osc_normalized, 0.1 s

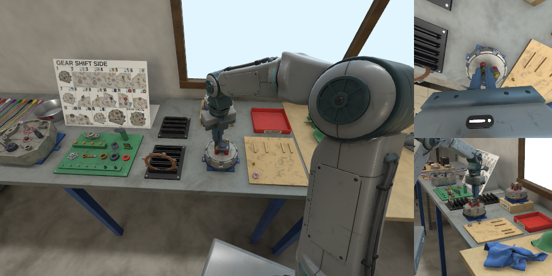R 462 311 117, 0 0 -100, 69 -72 0, 9. Base. Head 21 46. Camera -1 179 617, 65 24 -72, 35 -94 0

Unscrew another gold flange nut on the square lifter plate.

[0.000, 0.000, 0.000, -0.001, -0.001, 0.356, 1.00, 0.000, 0.000, 0.000, 0.000, 0.000]
